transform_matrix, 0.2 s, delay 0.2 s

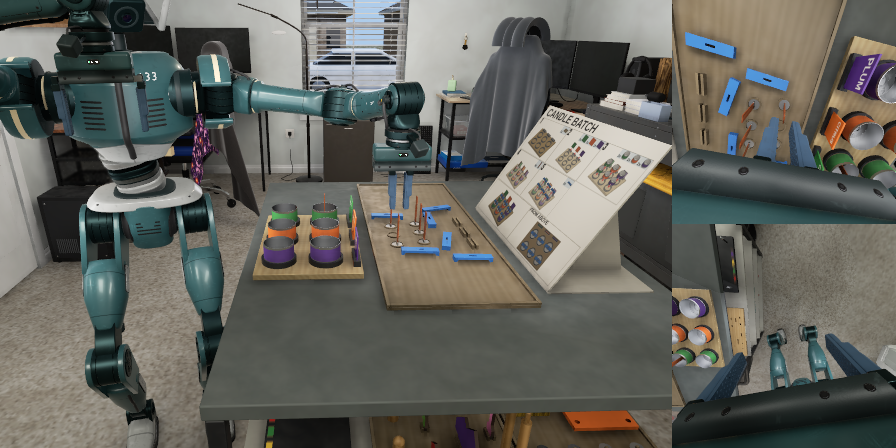R 416 1 275, 0 0 -100, 0 -100 0, 110. L 489 531 102, 0 1 -100, -29 -96 -1, 16. Base. Camera 1312 128 430, -88 28 -38, 31 95 0
right matrix: 1.000 -0.001 0.000 0.416 -0.001 -1.000 0.001 0.001 0.000 -0.001 -1.000 0.275; gripper: 0.110
left matrix: 0.958 -0.288 0.000 0.489 -0.288 -0.958 0.008 0.531 -0.003 -0.008 -1.000 0.102; gripper: 0.016
base: 0.000 0.000 0.000

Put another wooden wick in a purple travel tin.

left matrix: 0.960 -0.279 0.001 0.491 -0.279 -0.960 0.009 0.531 -0.002 -0.009 -1.000 0.090
